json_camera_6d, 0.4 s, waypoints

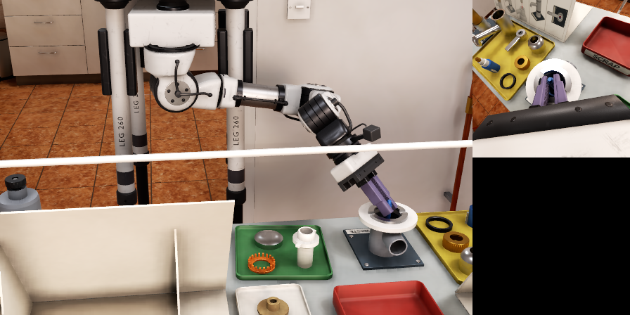R 292 95 1152, 58 81 -10, -59 33 -74, 11. Camera 663, 0 -91 -41
{"arm": {"position": [0.292, 0.095, 1.152], "rotation": [0.560, -0.490, -0.668, -0.589, 0.331, -0.737], "gripper": 0.011}}

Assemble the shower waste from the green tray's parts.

{"arm": {"position": [0.291, 0.096, 1.152], "rotation": [0.560, -0.490, -0.668, -0.589, 0.331, -0.737], "gripper": 0.023}}
